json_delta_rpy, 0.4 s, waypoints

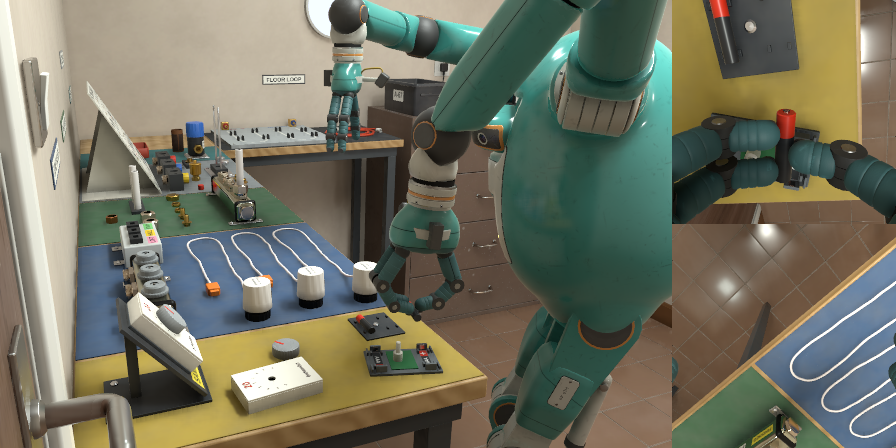R 437 43 203, 0 0 -100, 0 100 0, 126, tips 0 -75 146, 12 74 147, -12 74 147. L 227 471 52, 9 6 -99, -89 -45 -11, 4, tips 0 11 129, 12 -10 129, -12 -10 129. Camera 125 1182 399, 27 -91 -30, -96 -28 1

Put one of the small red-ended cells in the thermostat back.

{"right": {"position": {"x": 0.0, "y": 0.5, "z": -0.1}}, "left": {"position": {"x": -21.2, "y": 25.0, "z": 1.2}, "rotation": {"roll": 0.8, "pitch": -1.4, "yaw": -5.4}, "grip": 0.00, "thumb": {"thumb_x": 0.0, "thumb_y": -11.7, "thumb_z": -8.2}, "index": {"index_x": 0.0, "index_y": 9.1, "index_z": -5.2}, "middle": {"middle_x": 0.0, "middle_y": 9.1, "middle_z": -5.2}}}
